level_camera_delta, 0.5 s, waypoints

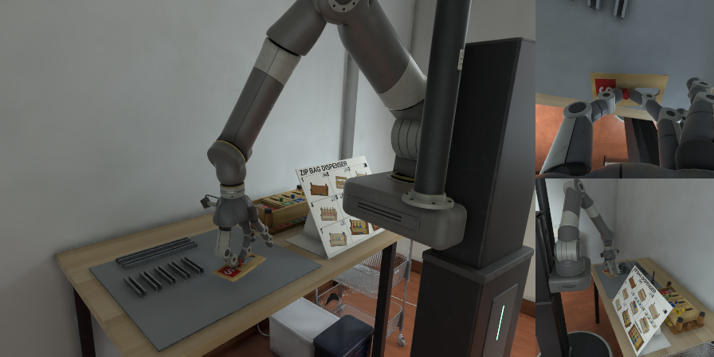R -72 406 798, 5 100 8, 56 -9 83, 10, tips 0 -16 176, 30 107 170, 0 18 178, -30 107 171. Base. Camera 493, 0 24 97, 100 -2 0

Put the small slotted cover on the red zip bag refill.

R524448639500454499490t500513494i500489506m500477490r500501500 B500500500
